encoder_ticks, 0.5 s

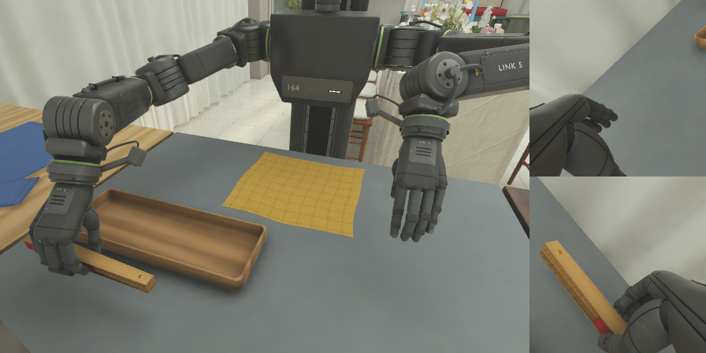R joints 78 25 -64 47 62 -60 9, 736 -226 65, 0 0 -100, 98 17 0, 16, tips 14 24 104, 17 54 105, 3 52 105, -10 49 102, -23 49 92. L joints 102 56 -101 117 61 -69 67, 533 202 106, 0 0 -100, -100 0 0, 81, tips 13 10 103, 18 -89 104, 3 -90 105, -11 -90 102, -24 -88 86. Torso joints 589. Base. Camera 932 112 403, -79 -26 -55, -31 95 0
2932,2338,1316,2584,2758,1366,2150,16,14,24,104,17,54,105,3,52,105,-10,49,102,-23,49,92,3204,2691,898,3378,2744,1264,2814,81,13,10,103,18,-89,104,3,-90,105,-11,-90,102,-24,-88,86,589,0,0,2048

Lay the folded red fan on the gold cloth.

2941,2338,1320,2586,2759,1353,2149,2,13,46,96,17,41,101,3,46,103,-10,45,101,-23,49,92,3204,2691,898,3378,2744,1265,2814,81,13,10,103,18,-89,104,3,-90,105,-11,-90,102,-24,-88,86,589,0,0,2048
